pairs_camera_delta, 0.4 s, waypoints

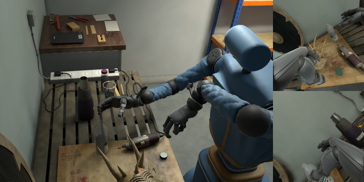R -122 92 1252, -40 53 -75, -91 -28 29, 88, tips 17 -6 123, 28 99 125, 6 99 124, -17 99 121. L 160 166 1141, -5 82 58, 88 -24 42, 52, tips 17 -12 124, 27 -81 125, 6 -81 125, -13 -40 66. Camera 961, 5 -81 -58

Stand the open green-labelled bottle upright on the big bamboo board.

R: position x=+7 y=-16 z=+11 rotation rx=+0.0 ry=-0.1 rz=+0.0 grip=+1 thumb thumb_x=+0 thumb_y=-1 thumb_z=+0 index index_x=+0 index_y=+0 index_z=+0 middle middle_x=+0 middle_y=+0 middle_z=+0 ring ring_x=+0 ring_y=+0 ring_z=+0 | L: position x=+0 y=+0 z=+0 thumb thumb_x=+0 thumb_y=+0 thumb_z=+0 index index_x=+0 index_y=+0 index_z=+0 middle middle_x=+0 middle_y=+0 middle_z=+0 ring ring_x=+0 ring_y=+0 ring_z=-1
